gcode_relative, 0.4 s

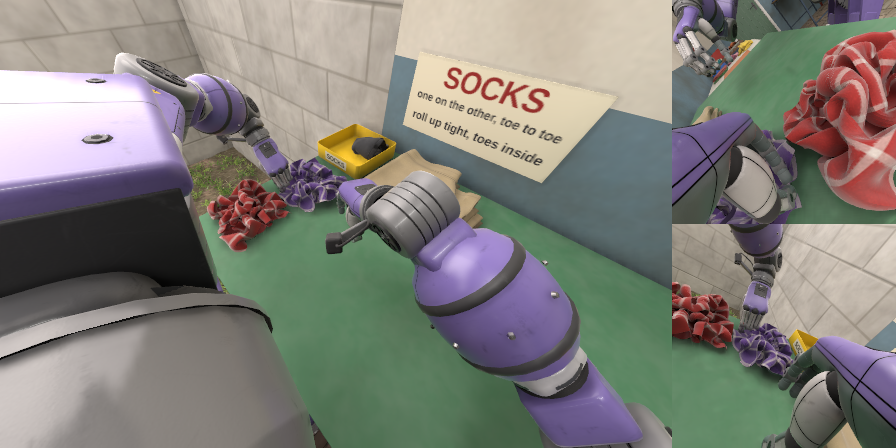R 327 286 942, 7 20 -98, 34 92 21, 51, tips 14 14 124, 21 80 125, 3 80 126, -13 80 122. L 301 585 833, 14 -7 -99, -4 100 -7, 0, tips 16 -39 121, 18 -55 122, 6 -44 71, -10 -40 63. Base. Head 55 50. Camera 139 63 1283, 37 53 -77, 82 -57 0

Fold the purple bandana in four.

T1 G91 G1 X0.0 Y0.0 Z0.0 A0.0 B0.0 C0.0 S51.5
T2 G91 G1 X0.9 Y-2.6 Z0.2 A-1.2 B-0.2 C-0.3 S0.0
T2 M100 (thumb) 0.3 -2.8 0.6
T2 M100 (index) 0.1 2.5 -0.2
T2 M100 (middle) 0.1 -0.2 -4.2
T2 M100 (ring) 0.0 -1.0 -4.0
